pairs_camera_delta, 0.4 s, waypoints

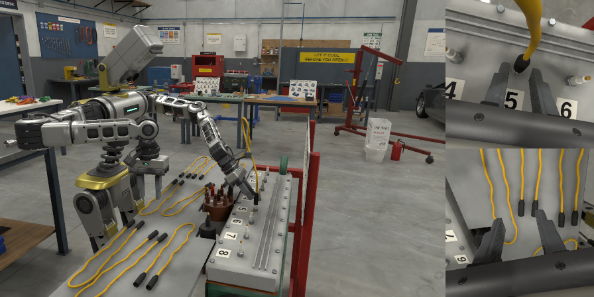R -222 140 971, -2 96 28, -99 -6 15, 41. L 110 179 1228, 60 79 7, -25 27 -93, 27. Base. Camera 610, 2 -96 -28

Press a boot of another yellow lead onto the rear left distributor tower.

R: position x=+0 y=+0 z=+0 | L: position x=-52 y=-65 z=-3 rotation rx=+0.1 ry=+0.4 rz=+0.7 | base forward=+0 left=+0 turn_left=+0.0
